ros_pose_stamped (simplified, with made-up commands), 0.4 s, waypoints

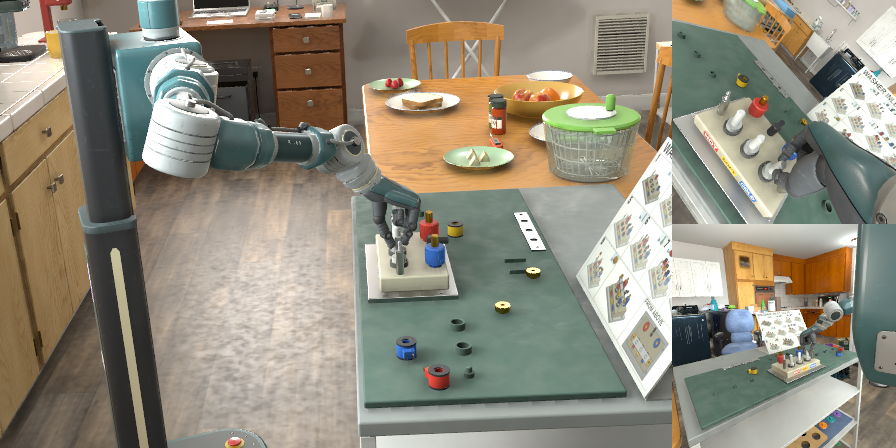R 377 -356 903, 4 0 -100, 100 0 4, 3, tips 16 35 124, 16 60 126, 7 45 62, -10 42 56, -22 41 51. Base. Camera -216 -1800 1548, 29 88 -36, 94 -33 -5
pose: {position: {x: 0.3769, y: -0.3563, z: 0.9025}, orientation: {x: 0.708, y: 0.706, z: 0.015, w: 0.013}}
gripper: {position: 0.0029}
thumb: {thumb_x: 0.0160, thumb_y: 0.0345, thumb_z: 0.1242}
index: {index_x: 0.0161, index_y: 0.0599, index_z: 0.1256}
middle: {middle_x: 0.0065, middle_y: 0.0449, middle_z: 0.0624}
ring: {ring_x: -0.0098, ring_y: 0.0424, ring_z: 0.0557}
little: {little_x: -0.0219, little_y: 0.0415, little_z: 0.0511}
base: {forward: 0.0000, left: 0.0000, turn_left: 0.000}

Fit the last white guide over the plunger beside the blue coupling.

pose: {position: {x: 0.3774, y: -0.3563, z: 0.9079}, orientation: {x: 0.708, y: 0.706, z: 0.015, w: 0.013}}
gripper: {position: 0.0177}
thumb: {thumb_x: 0.0159, thumb_y: 0.0223, thumb_z: 0.1242}
index: {index_x: 0.0157, index_y: 0.0719, index_z: 0.1255}
middle: {middle_x: 0.0065, middle_y: 0.0449, middle_z: 0.0644}
ring: {ring_x: -0.0098, ring_y: 0.0394, ring_z: 0.0587}
little: {little_x: -0.0219, little_y: 0.0405, little_z: 0.0551}
